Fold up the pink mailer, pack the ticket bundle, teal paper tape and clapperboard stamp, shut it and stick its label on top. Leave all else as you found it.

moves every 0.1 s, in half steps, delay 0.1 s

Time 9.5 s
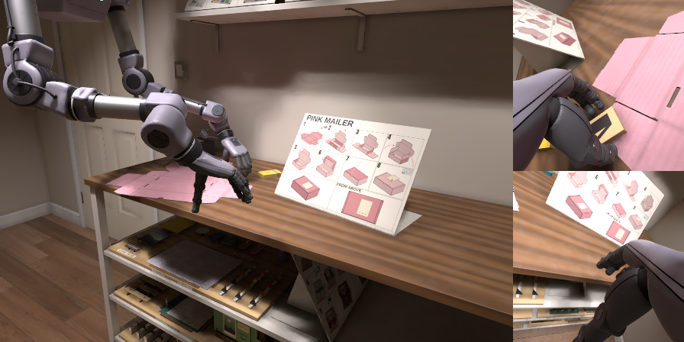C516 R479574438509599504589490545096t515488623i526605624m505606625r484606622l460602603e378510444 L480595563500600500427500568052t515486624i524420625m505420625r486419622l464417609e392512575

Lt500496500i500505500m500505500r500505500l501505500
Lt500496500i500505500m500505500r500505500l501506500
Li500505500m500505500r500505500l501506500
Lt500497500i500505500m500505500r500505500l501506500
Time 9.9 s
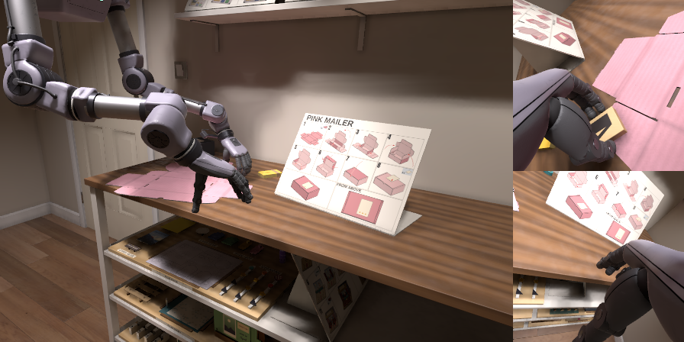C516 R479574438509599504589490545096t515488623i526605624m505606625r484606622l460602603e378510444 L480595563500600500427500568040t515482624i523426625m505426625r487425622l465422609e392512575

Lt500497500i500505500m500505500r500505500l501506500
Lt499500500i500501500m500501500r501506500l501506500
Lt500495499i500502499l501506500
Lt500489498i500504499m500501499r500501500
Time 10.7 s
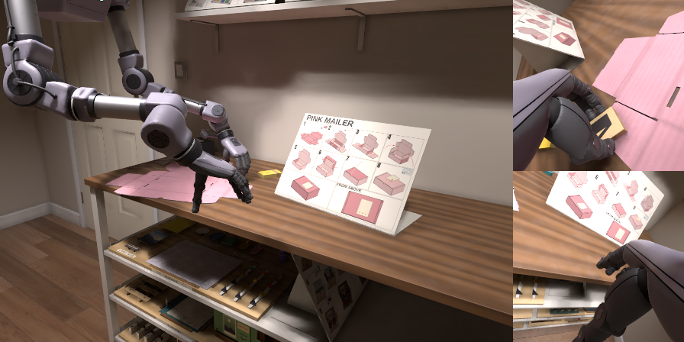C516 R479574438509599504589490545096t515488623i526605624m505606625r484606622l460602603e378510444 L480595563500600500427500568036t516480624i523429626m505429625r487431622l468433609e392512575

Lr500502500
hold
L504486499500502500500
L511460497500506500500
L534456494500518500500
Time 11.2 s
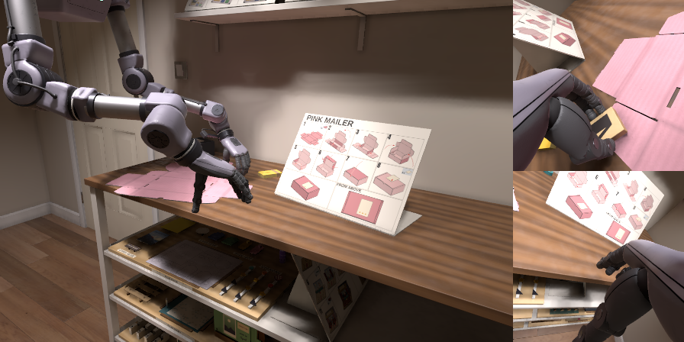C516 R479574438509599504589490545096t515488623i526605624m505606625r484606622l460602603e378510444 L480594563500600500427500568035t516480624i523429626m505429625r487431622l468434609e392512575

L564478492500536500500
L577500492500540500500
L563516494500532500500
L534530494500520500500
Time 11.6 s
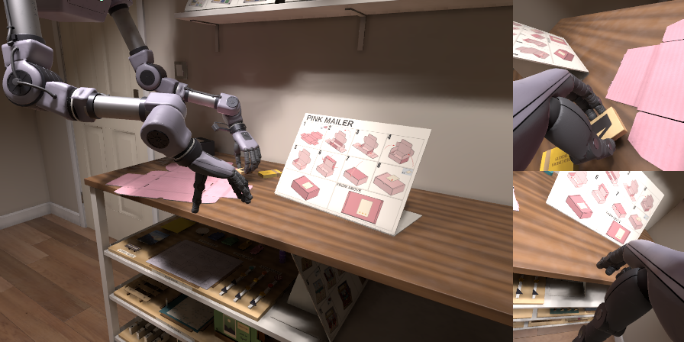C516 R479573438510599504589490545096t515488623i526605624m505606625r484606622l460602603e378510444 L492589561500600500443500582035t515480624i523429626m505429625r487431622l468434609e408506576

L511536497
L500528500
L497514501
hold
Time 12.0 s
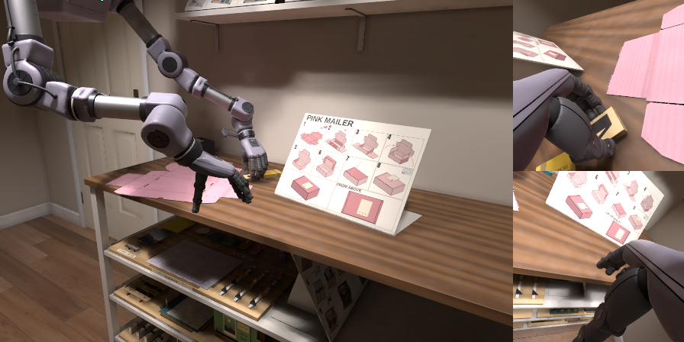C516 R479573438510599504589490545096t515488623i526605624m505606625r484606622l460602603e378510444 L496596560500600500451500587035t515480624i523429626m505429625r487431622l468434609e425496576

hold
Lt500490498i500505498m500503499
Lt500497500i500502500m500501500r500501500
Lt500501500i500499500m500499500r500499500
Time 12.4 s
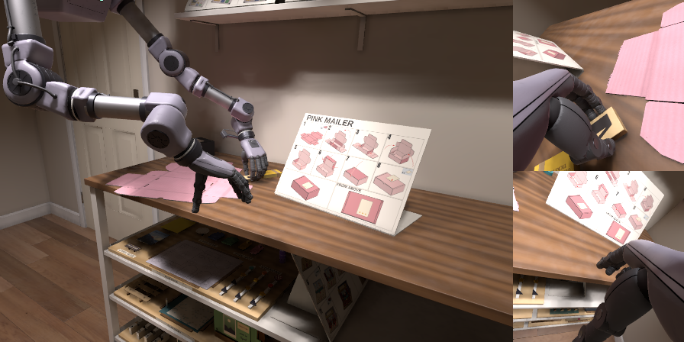C516 R479574438509599504589490545096t515488623i526605624m505606625r484606622l460602603e378510444 L496596561500600500451500587036t515480624i523429626m505429625r487431622l468434609e426495576

Ll500499500
Li500499500m500499500r500499500l500498500
Lt500501500i500499500m500499500r500498500
Lt500503500i500497500m500497500r500497500l499496500
Lt500507500i501492500m500493500r499492500l498492500
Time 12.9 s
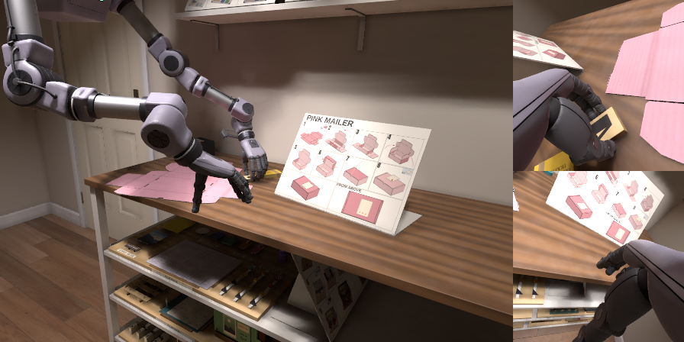C516 R479574438509599504589490545096t515488623i526605624m505606625r484606622l460602603e378510444 L496596561500600500451500587040t515482624i523427626m505428625r487429622l468433609e426495576

Lt500508500i501490500m500490500r499489500l497486500
Lt500507500i501491500m500491500r499489499l497486500
Lt500503500m500494500
hold
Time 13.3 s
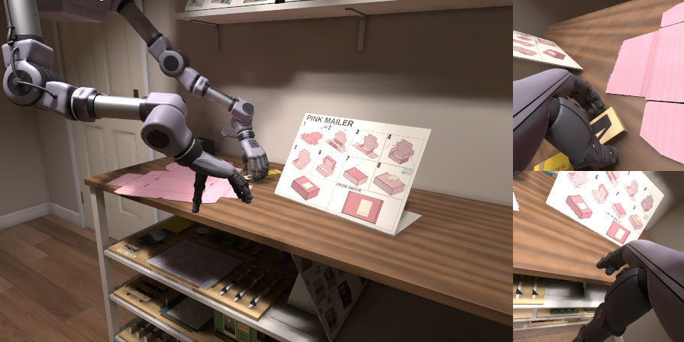C516 R479574438509599504589490545096t515488623i526605624m505606625r484606622l460602603e378510444 L496596561500600500451500587058t515490625i524417626m505417625r486417622l464417609e426495576

hold
hold
L500496500
L500478500
L498458499
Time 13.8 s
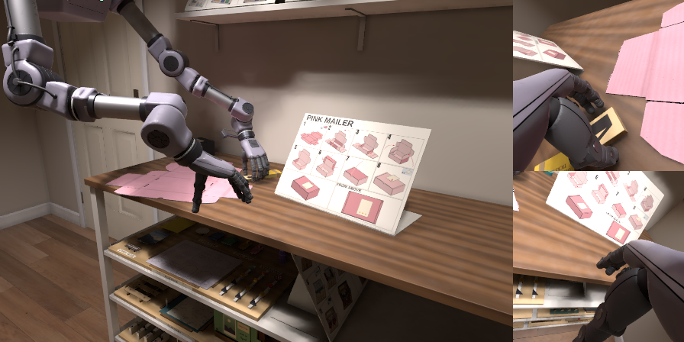C516 R479573438509599504589490545096t515488623i526605624m505606625r484606622l460602603e378510444 L496595561500600500450500587060t515491625i524416626m505416625r486415621l464415609e422498576

L488446498500502500500
L462444494498508499500
L430448487496514499500
L407460482494518498500
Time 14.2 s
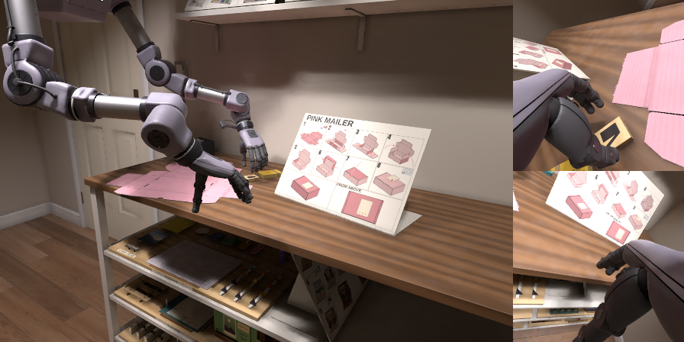C516 R479573438509599504589490545096t515488623i526605624m505606625r484606622l460602603e378510444 L491584560501600499454501589060t515491625i524416626m505415625r486415621l464415609e404508577

L399470479492520499500
L395474480492522499500
L393474479492524499500
L395476480492522499500
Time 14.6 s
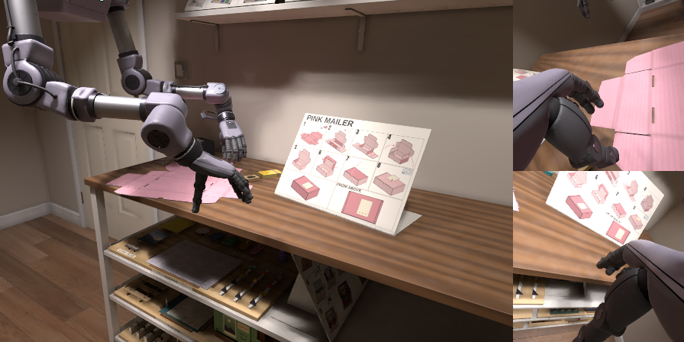C516 R479573438509599505589490545096t515488623i526605624m505606625r484606622l460602603e378510444 L472577556502600495466506594060t515491625i524416626m505415625r486415621l464415609e388513577

L405478481492520499500
L442486489
hold
L498500499499502502500
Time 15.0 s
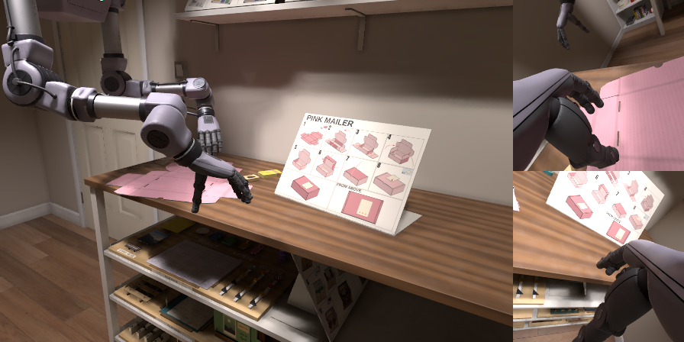C516 R478574438509599504589490545096t515488623i526605624m505606625r484606622l460602603e378510444 L454573552503599490478510597060t515491625i524416626m505415625r486415621l464415609e372514576

hold
B499500501
B497499507
L500500500 B493496518
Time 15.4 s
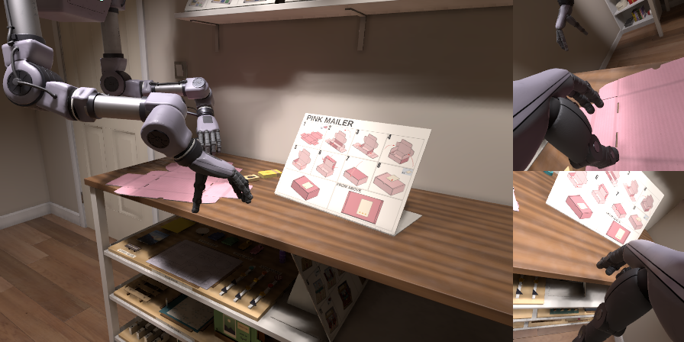C516 R479573438509599504589490545096t515488623i526605624m505606625r484606622l460602603e378510444 L453573552502599490479510597060t515491625i524416626m505415625r486415621l464415609e371514576

B489493531
B485491543
B481488554
B478486563
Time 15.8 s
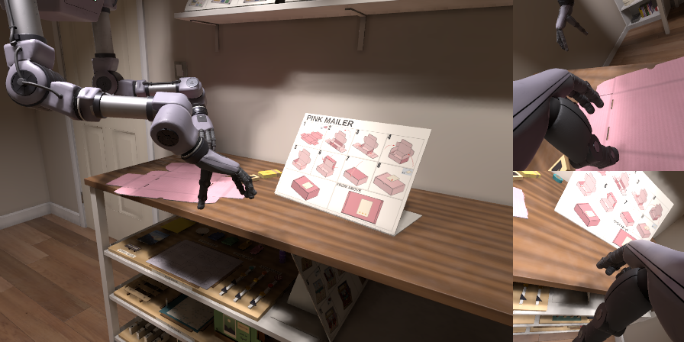C516 R481573446509599505585490552096t515488623i526605624m505606625r484606622l460602603e380510443 L447573558503599490471510595060t515491625i524416626m505415625r486415621l464415609e363514575

B476484568
B475483573
B474483576
B474483576
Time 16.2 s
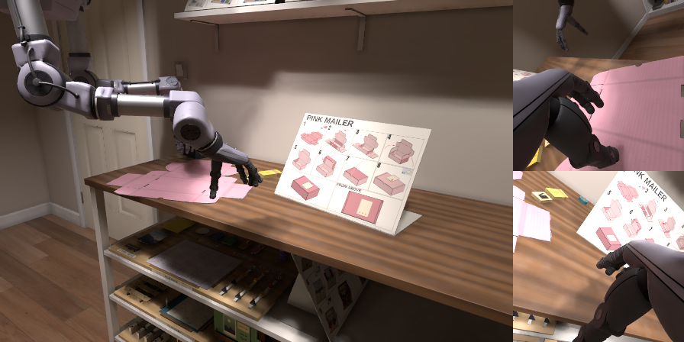C516 R484574466508599507572490568096t515488623i526605624m505606625r484606622l460602603e386510443 L427573569505599491452511587060t515491625i524416626m505415625r486415621l464415609e342514568

B475483575
B475483573
B477485566
B480487557
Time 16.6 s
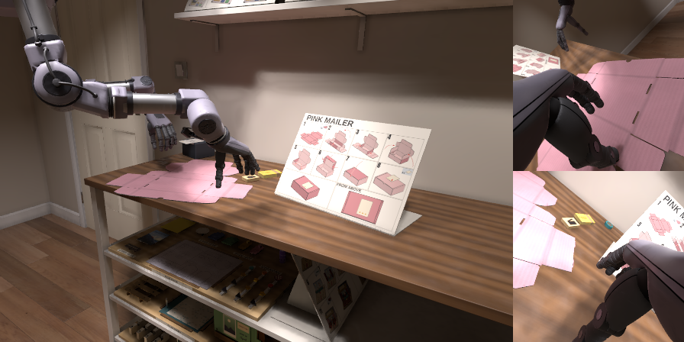C516 R483574488506599508555490583096t515488623i526605624m505606625r484606622l460602603e392510444 L404573576507599492434511574060t515491625i524416626m505415625r486415621l464415609e321514556

B483489549
B487492538
B491494526
B495497513
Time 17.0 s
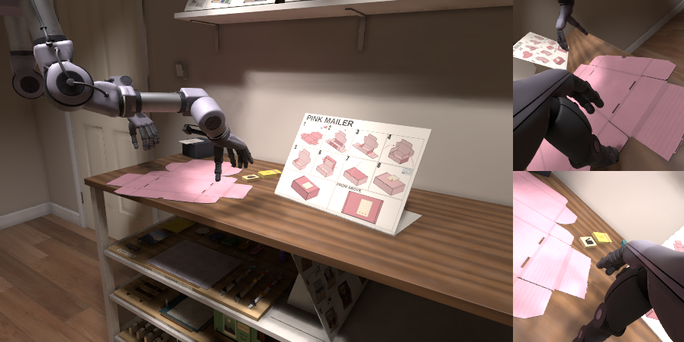C516 R479574503505599509542490590096t515488623i526605624m505606625r484606622l460602603e396510445 L388573577508599493423511563060t515491625i524416626m505415625r486415621l464415609e309514546

hold
hold
hold
hold
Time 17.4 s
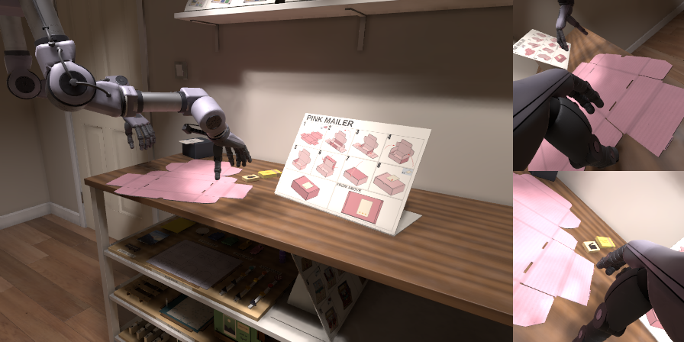C516 R478573505504599509540490591096t515488623i526605624m505606625r484606622l460602603e396510445 L386573577508599493422510562060t515491625i524416626m505415625r486415621l464415609e308514544

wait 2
Lt506497501i500496499m500499500
Lt533479498i502478496m500486501r500495501l500499500
Lt552455484i504462489m500462497r498481500l498491497
Lt547435466i505454478m500444484r496460491l495477490
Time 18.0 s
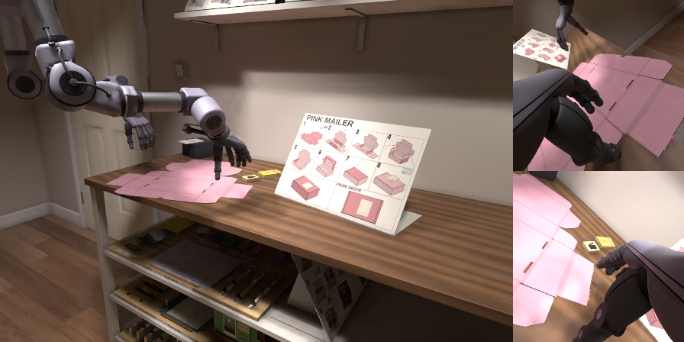C516 R478574505504599509540490591096t515488623i526605624m505606625r484606622l460602603e396510445 L386573577508599493422510562061t526486626i525409625m505412626r486414622l464415609e308514544

Lt513429455i504468480m500453481r496455482l493470482
Lt489448465i502483486m500474484r497468483l494474480
Lt484473482i501492492m500490491r498485489l498489491
Lt492493496i500496496m500497497r499492493l499496496
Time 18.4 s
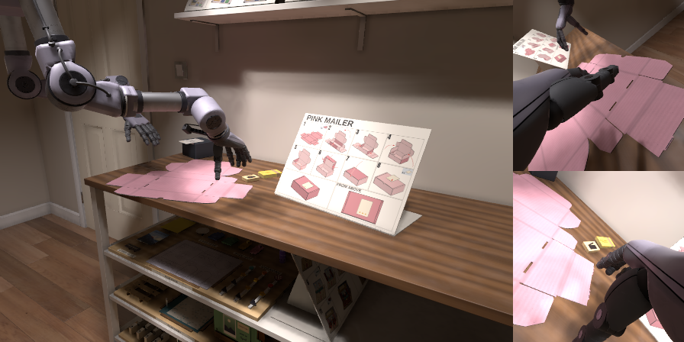C516 R478574505504599509540490591096t515488623i526605624m505606625r484606622l460602603e396510445 L386573577508599493422510562034t568407580i530363603m505353609r481366607l457385593e308514544

Lt495503506i499506506m500526516r501507505l501502502
Lt491511513i498517515m500583513r506557518l506527515
Lt483517516i497522517m500605472r509597491l514568506
Lt477515512i498522514m500576444r507586450l516578470
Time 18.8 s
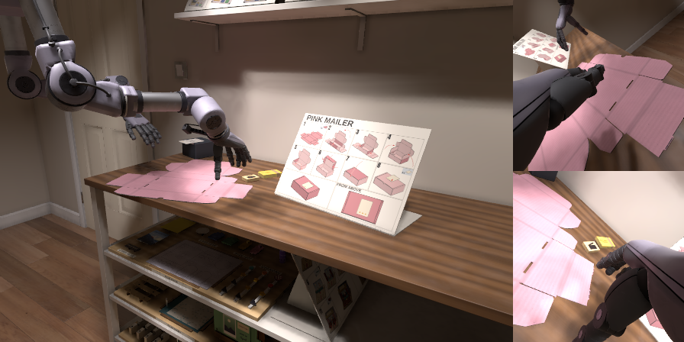C516 R478574505504599509540490591096t515488623i526605624m505606625r484606622l460602603e396510445 L386573577508599493422510562012t556404583i529367607m505385625r482378614l458388595e308514544

Lt483510505r503543440l510550453
Lt492505501i499508504m500503480l503515463
Lt497505502m500500493l500501488
Lm500499495r500499497l500500495
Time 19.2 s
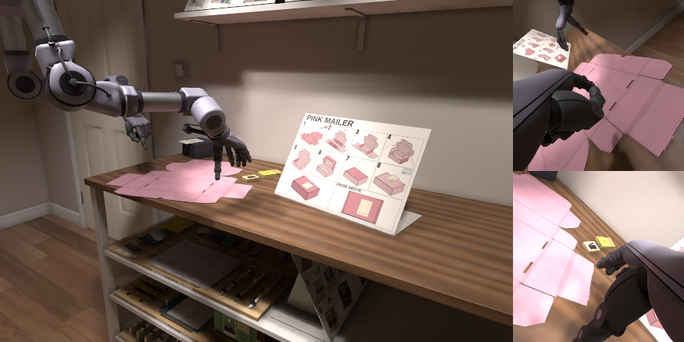C516 R478574505504599509540490591096t515488623i526605624m505606625r484606622l460602603e396510445 L386573577508599493422510562000t535418593i527388621m505461569r489463562l473464560e308514544

Rt507504501i500503499m500501500 Lt498502501i500501500m500499496l500499496
Rt537527501i501509496m500509499r500504499l500501500
Rt558557487i503525486m500526493r499514495l499505497
Rt550582467i504532477m500534486r497528485l498510493
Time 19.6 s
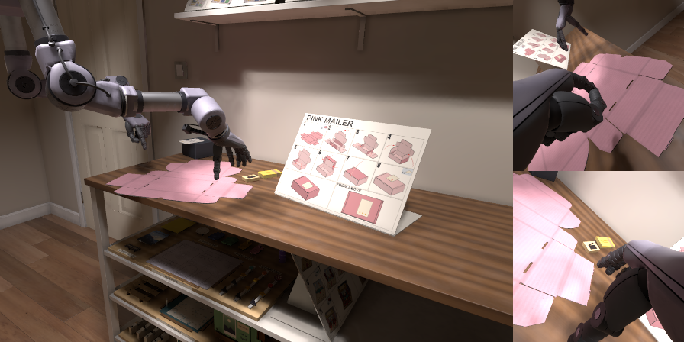C516 R478574505504599509540490591096t527495625i526609623m505609625r484607622l460602603e396510445 L386573577508599493422510562000t533422595i526390621m505460564r489462559l473464555e308514544

Rt510587453i503529476m500530484r497531480l496517486
Rt485561464i502515485m500518487l496517484
Ri501504496m500509492l498507493
Rt488509497i500502498m500502498l500501498
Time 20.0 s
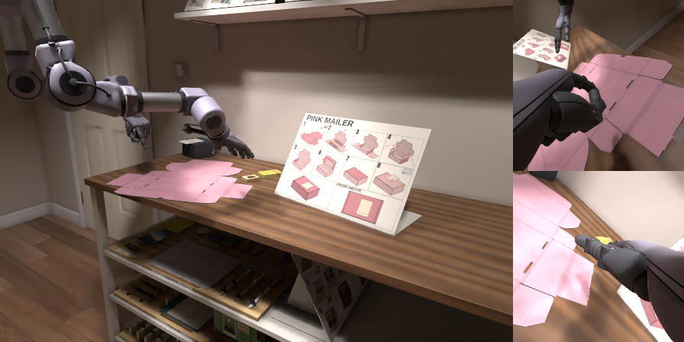C516 R478573505504599509540490591036t571592580i530640601m505647609r480641602l457618590e396510445 L386573577508599493422510562000t533422595i526390621m505460564r489462559l473463554e308514544

Rt494498506i499493506m500471517r501488509
Rt491489513i498483514m500415512r506440521l506475514
Rt484483516i497476517m500396469r509402492l514434506
Rt478482511i498484510m500427441r507414450l516421472
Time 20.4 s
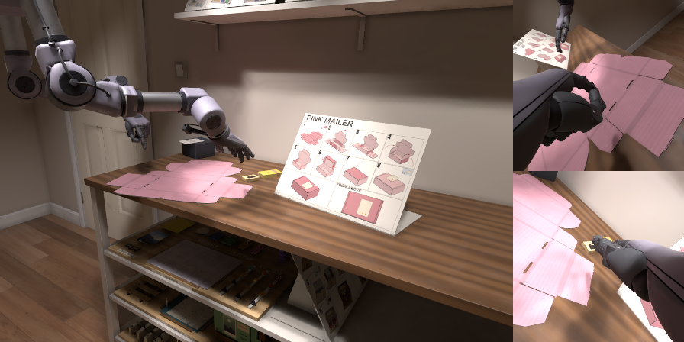C516 R478574505504599509540490591010t556597583i529633608m505613625r482622614l458613595e396510445 L386573577508599493422510562000t533422595i526390621m505460564r489462559l473463554e308514544

Rt483488506i499489506m500475449r503457439l510448450
Rt489493502i499492503
Rm500500494
Rl500500496
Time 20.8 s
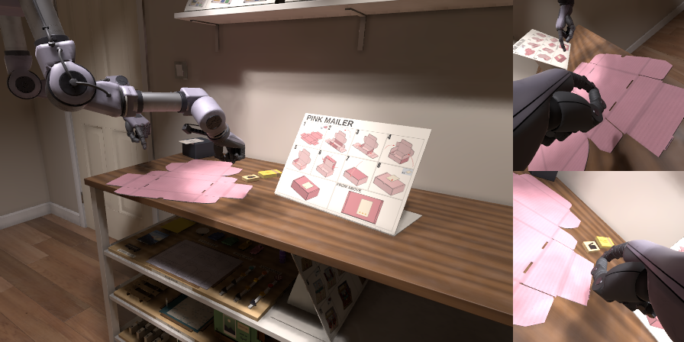C516 R478573505505599509540490591000t534580594i527613620m505540566r489537561l473536559e396510445 L386573577508599493422510562000t533422595i526390621m505460564r489462559l473463554e308514544

R500506500m500501499 L500506500
R500518500l500500499e500518500 L500518500e500518500
R500534500e500536500 L500534500e500536500
R498546499e500544500 L498546499e500544500
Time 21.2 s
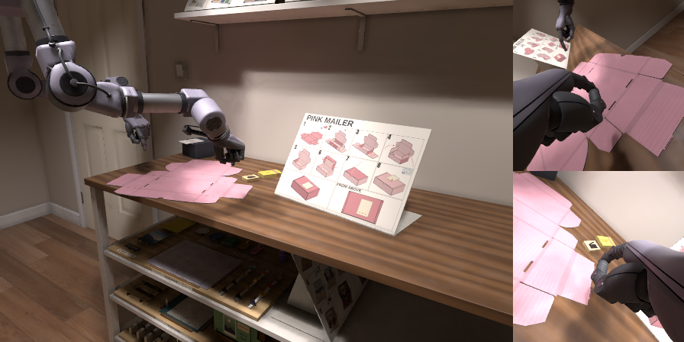C516 R478575505505599509540490591000t533578595i526610621m505540564r489537559l473536555e396511446 L386575577508599493422510562000t533422595i526390621m505460564r489462559l473463554e308516544

R500552500e501542503 L500552500e502542501
R500548500e501542503 L500548500e502542501
R500542500e500542500 L500542500e500542500
R500540500e500542500 L500540500e500542500
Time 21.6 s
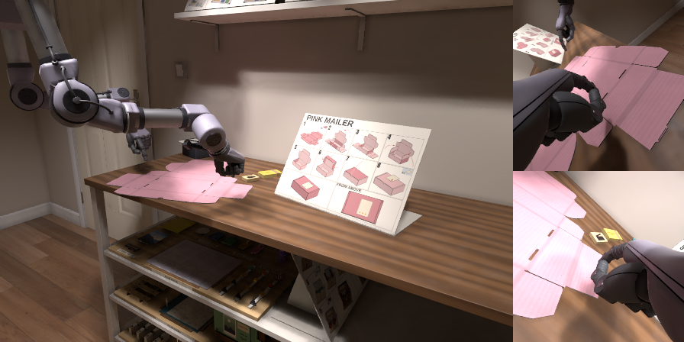C516 R478586505504599509540490591000t533578595i526610621m505541564r489537559l473536554e397521446 L386585577508599493422510562000t533422595i526390621m505460564r489462559l473463554e308525544

R500534500e499542497 L500534500e500542500
R500522500e499536496 L500522500e499536497
L500508500
hold
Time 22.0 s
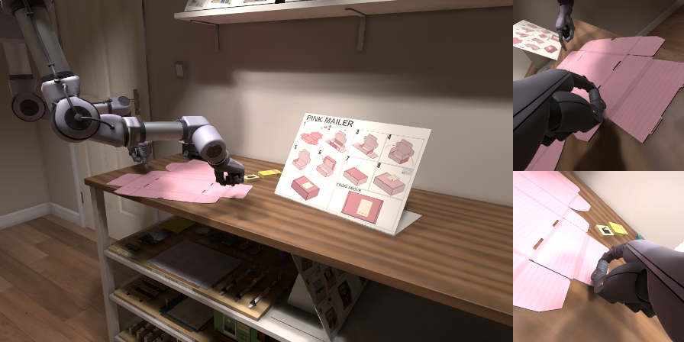C516 R478593505504599509540490591000t533578595i526610621m505541564r489537559l473536554e396530445 L386592577508599493422510562000t533422595i526390621m505460564r489462559l473463554e307534544

hold
hold
hold
R502510501 L500512500
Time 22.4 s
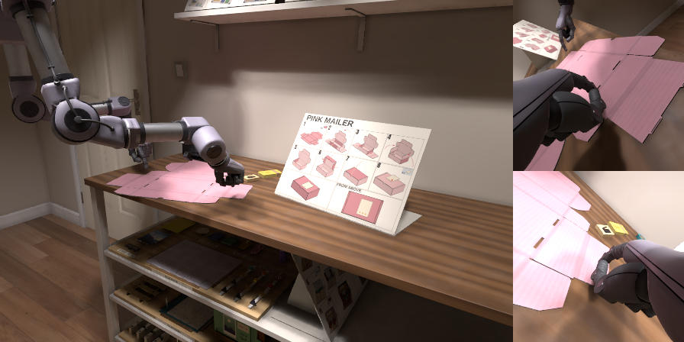C516 R478593505504599509540490591000t533578595i526610621m505541564r489537559l473536554e396530445 L386592577508599493422510562000t533422595i526390621m505460564r489462559l473463554e308534544

R501520503 L500524500
R499526502 L500528500
R500524500 L500526500
R500524500 L501526498
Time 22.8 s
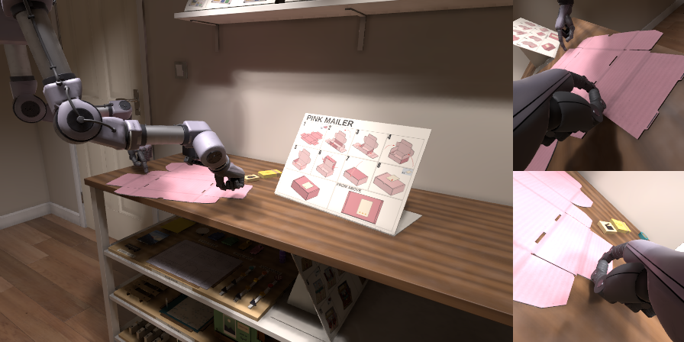C516 R478597505504599509540490591000t533578595i526610621m505541564r489537559l473536554e397530447 L386597577508599493422510562000t533422595i526390621m505460564r489462559l473463554e308534545

R500522500 L501524498501502498500
R500514500 L500516500
Ri500500501
hold
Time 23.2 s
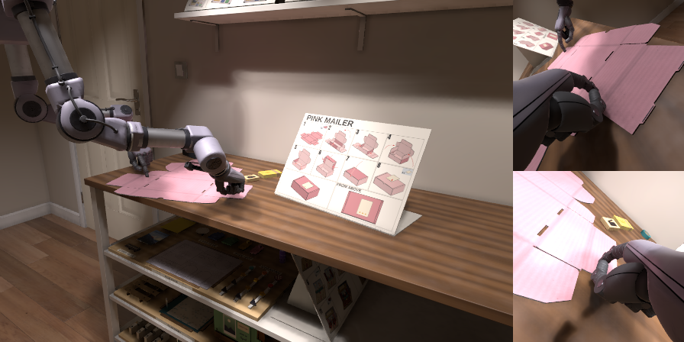C516 R478600505505599510540489591000t533578595i526610621m505541564r489537559l473536554e398529448 L386601577509599493423511562000t533422595i527389621m505460564r489462559l473463554e309534545

Ri500499501
R496504499
R483506488 L491504503501500503500i500502501
R466508474 L484506505501502503500
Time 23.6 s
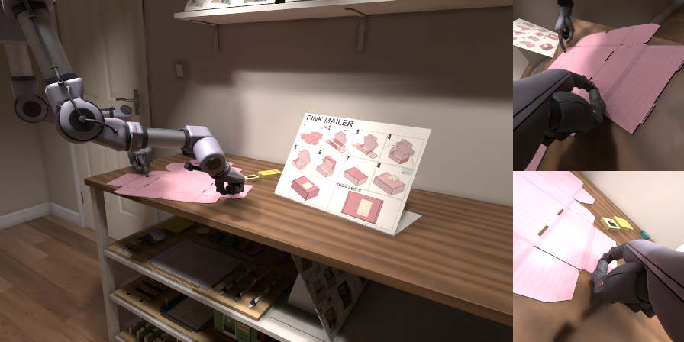C516 R478600505505599510540488591000t533578595i527611621m505541564r489537559l473536554e398529448 L386601577509599493423512562000t533422595i527389621m505460564r489462559l473463554e309534546

R451508465 L477506507
R442506460 L473506510501504503500i500504502
R438506458 L472504510501504503500i499505502
R435506455499498502500i500495502 L471504511501504503500
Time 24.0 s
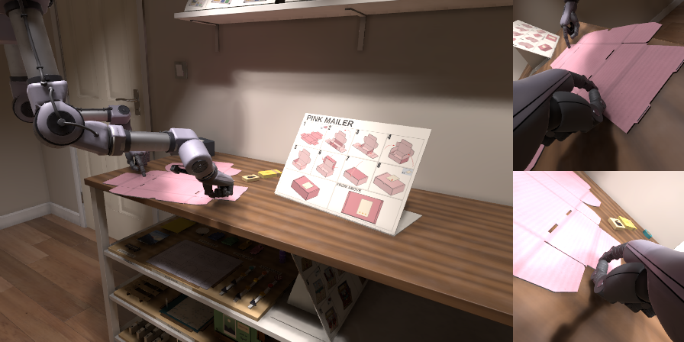C516 R468601498505599510541489591000t533578595i527613620m505541564r489537559l473536554e390530440 L382601579509599492424512564000t533422595i527386620m505460564r489462559l473463554e306534548

R435506455499492502500 L472504510501504503500
R441504455497484501500i499494502 L472504510501504503500i499507503
R449504458497476501500i499493502 L476504509501504503500i499508503
R454504461497468501500i499493503 L478504510501504503500
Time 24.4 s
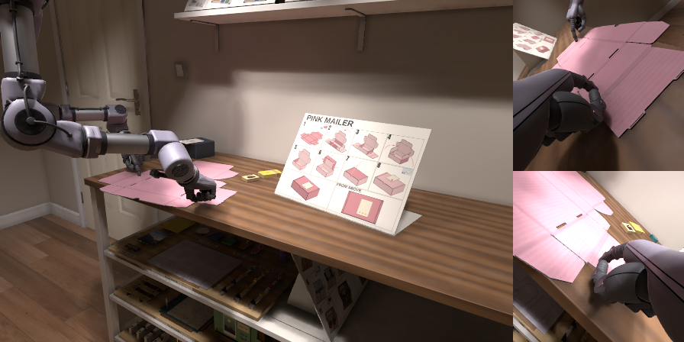C516 R456601489505599511533488594000t533578595i527613620m505541564r489537559l473536554e381529427 L377601581509599492426512566000t533422595i527387620m505460564r489462559l473463554e301534550

R463504467497466501500i499493503 L480504508502504501500
R469506473499468504500i499493503 L481506506i499508503
R481506481499478504500 L486506504i499508503
Li499509503
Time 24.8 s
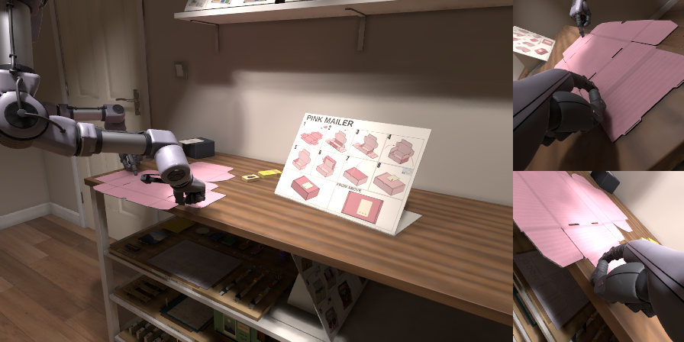C516 R450601483502599512512488599000t533578595i527612621m505541564r489537559l473536554e382525419 L374601583509599492427512567000t533422595i527388621m505460564r489462559l473463554e298533553

Ri499492502
hold
R492500497i499492502 L493500502i499510503
R486474497496496501500i499492503 L494474511502496501500
R474450502496490499500i499492503 L497452528499490497500
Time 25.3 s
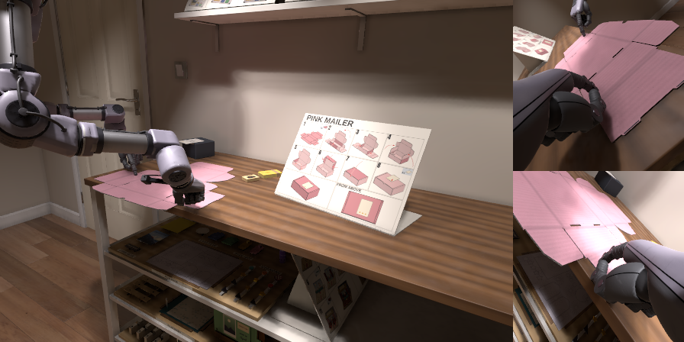C516 R449600483501599512510488599000t533578595i526610621m505541564r489537559l473536554e383525418 L374601583509599492427512567000t533422595i526390621m505460564r489462559l473463554e298533553

R444454511498478499500i500501500 L505462561493478489500i500499500
R416478518498466499500i501506498 L509488594490466480500i501494498
R397494525499458502500 L508506608487460477500i501493498
R396498522499458502500 L508512608487460475500
